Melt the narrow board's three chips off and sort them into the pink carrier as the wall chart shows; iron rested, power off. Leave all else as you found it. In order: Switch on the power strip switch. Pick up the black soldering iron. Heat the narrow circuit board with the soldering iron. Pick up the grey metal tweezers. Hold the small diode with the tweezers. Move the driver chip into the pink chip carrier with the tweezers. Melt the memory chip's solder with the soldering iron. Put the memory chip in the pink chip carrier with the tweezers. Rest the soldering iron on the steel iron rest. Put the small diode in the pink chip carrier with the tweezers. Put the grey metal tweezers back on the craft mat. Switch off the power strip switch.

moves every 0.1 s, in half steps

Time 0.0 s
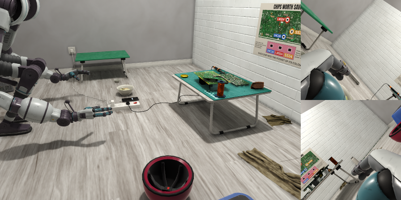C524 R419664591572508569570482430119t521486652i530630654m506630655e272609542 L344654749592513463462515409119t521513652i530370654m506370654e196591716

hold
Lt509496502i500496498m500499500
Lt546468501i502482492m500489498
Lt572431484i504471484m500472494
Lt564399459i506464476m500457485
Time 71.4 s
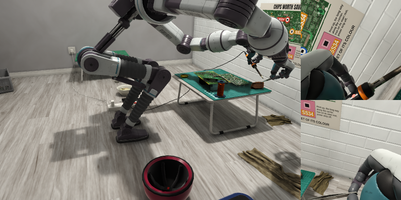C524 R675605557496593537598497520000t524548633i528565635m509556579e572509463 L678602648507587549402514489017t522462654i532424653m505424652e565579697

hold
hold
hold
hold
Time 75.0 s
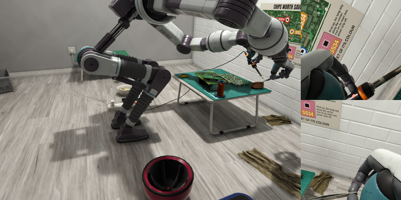C524 R675605557496593537598497520000t524548633i528565635m509556579e572509463 L678602648507587549402514489017t522462654i532424653m505424652e565579697

hold
hold
hold
hold
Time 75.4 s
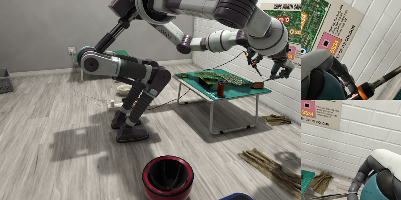C524 R675605557496593537598497520000t524548633i528565635m509556579e572509463 L678602648507587549402514489017t522462654i532424653m505424652e565579697

hold
hold
hold
hold
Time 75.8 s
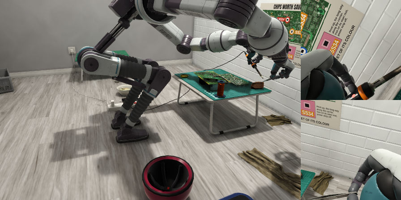C524 R675605557496593537598497520000t524548633i528565635m509556579e572509463 L678602648507587549402514489017t522462654i532424653m505424652e565579697

hold
hold
hold
hold
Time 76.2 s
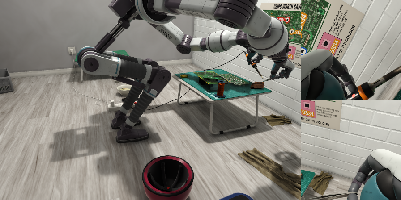C524 R675605557496593537598497520000t524548633i528565635m509556579e572509463 L678602648507587549402514489017t522462654i532424653m505424652e565579697

hold
hold
hold
hold
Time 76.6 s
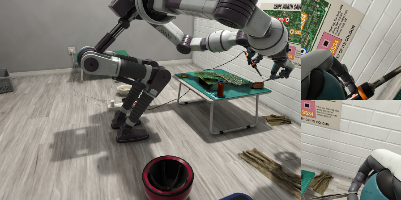C524 R675605557496593537598497520000t524548633i528565635m509556579e572509463 L678602648507587549402514489017t522462654i532424653m505424652e565579697

hold
hold
hold
hold
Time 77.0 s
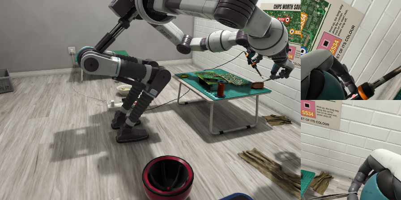C524 R675605557496593537598497520000t524548633i528565635m509556579e572509463 L678602648507587549402514489017t522462654i532424653m505424652e565579697

hold
hold
hold
hold
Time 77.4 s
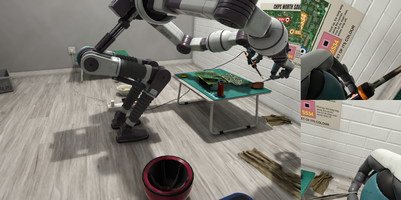C524 R675605557496593537598497520000t524548633i528565635m509556579e572509463 L678602648507587549402514489017t522462654i532424653m505424652e565579697

hold
hold
hold
hold
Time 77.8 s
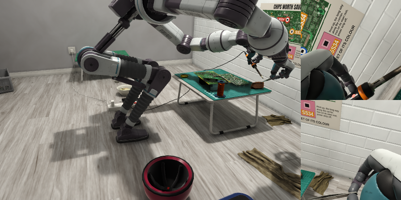C524 R675605557496593537598497520000t524548633i528565635m509556579e572509463 L678602648507587549402514489017t522462654i532424653m505424652e565579697

hold
hold
hold
hold
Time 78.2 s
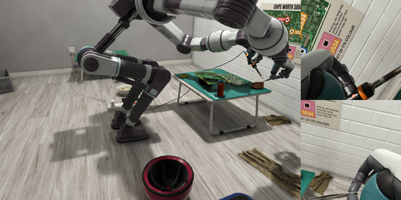C524 R675605557496593537598497520000t524548633i528565635m509556579e572509463 L678602648507587549402514489017t522462654i532424653m505424652e565579697

hold
hold
hold
hold
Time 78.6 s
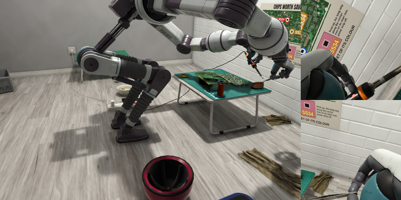C524 R675605557496593537598497520000t524548633i528565635m509556579e572509463 L678602648507587549402514489017t522462654i532424653m505424652e565579697

hold
hold
hold
hold
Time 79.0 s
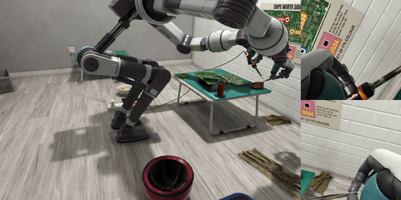C524 R675605557496593537598497520000t524548633i528565635m509556579e572509463 L678602648507587549402514489017t522462654i532424653m505424652e565579697

hold
hold
hold
hold
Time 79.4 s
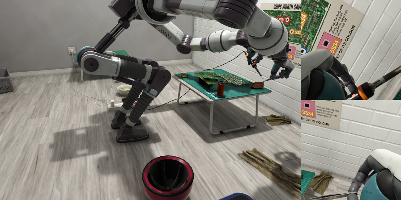C524 R675605557496593537598497520000t524548633i528565635m509556579e572509463 L678602648507587549402514489017t522462654i532424653m505424652e565579697

hold
hold
hold
hold
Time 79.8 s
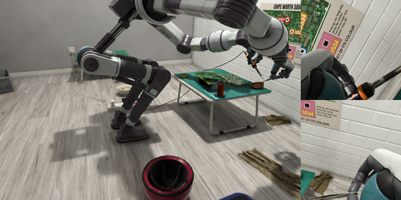C524 R675605557496593537598497520000t524548633i528565635m509556579e572509463 L678602648507587549402514489017t522462654i532424653m505424652e565579697

hold
hold
hold
hold
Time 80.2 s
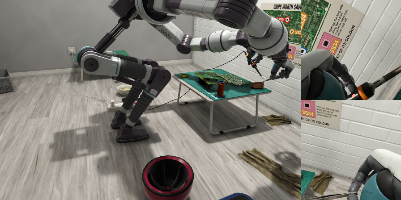C524 R675605557496593537598497520000t524548633i528565635m509556579e572509463 L678602648507587549402514489017t522462654i532424653m505424652e565579697

hold
hold
hold
hold
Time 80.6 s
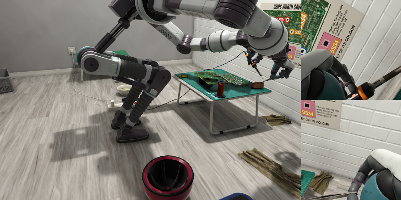C524 R675605557496593537598497520000t524548633i528565635m509556579e572509463 L678602648507587549402514489017t522462654i532424653m505424652e565579697

hold
hold
hold
hold
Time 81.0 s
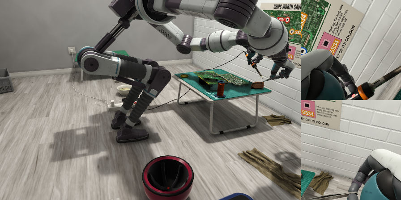C524 R675605557496593537598497520000t524548633i528565635m509556579e572509463 L678602648507587549402514489017t522462654i532424653m505424652e565579697

hold
hold
hold
hold
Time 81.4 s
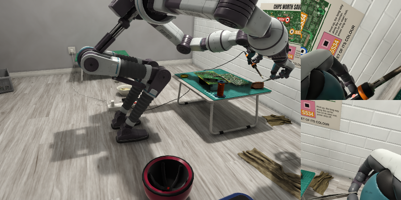C524 R675605557496593537598497520000t524548633i528565635m509556579e572509463 L678602648507587549402514489017t522462654i532424653m505424652e565579697

hold
hold
hold
hold
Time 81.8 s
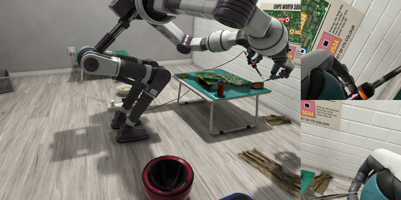C524 R675605557496593537598497520000t524548633i528565635m509556579e572509463 L678602648507587549402514489017t522462654i532424653m505424652e565579697

hold
hold
hold
hold
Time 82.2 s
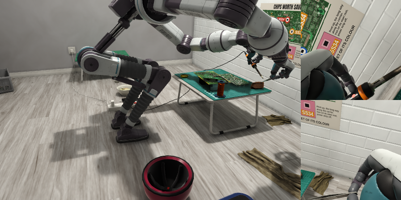C524 R675605557496593537598497520000t524548633i528565635m509556579e572509463 L678602648507587549402514489017t522462654i532424653m505424652e565579697

hold
hold
hold
hold
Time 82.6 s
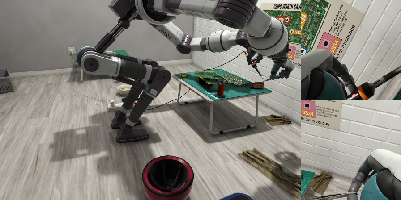C524 R675605557496593537598497520000t524548633i528565635m509556579e572509463 L678602648507587549402514489017t522462654i532424653m505424652e565579697

hold
Rt503507497
hold
hold
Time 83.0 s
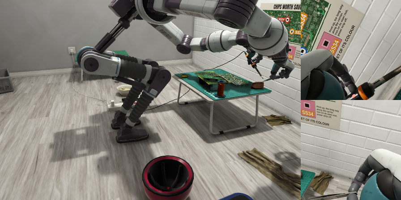C524 R675605557496593537598497520000t525548633i528565635m509556579e572509463 L678602648507587549402514489017t522462654i532424653m505424652e565579697

hold
hold
hold
hold
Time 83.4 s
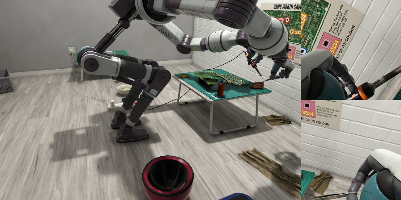C524 R675605557496593537598497520000t525548633i528565635m509556579e572509463 L678602648507587549402514489017t522462654i532424653m505424652e565579697

hold
hold
hold
hold
